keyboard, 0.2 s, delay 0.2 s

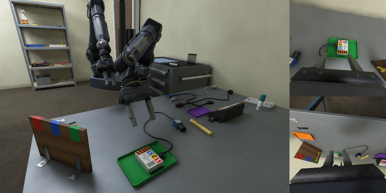R -175 220 731, 26 75 -60, 78 20 59, 28. L 5 260 433, 34 78 -52, -82 -3 -57, 68. Camera 372, 1 37 93, 100 -3 0

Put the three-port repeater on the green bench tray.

esc
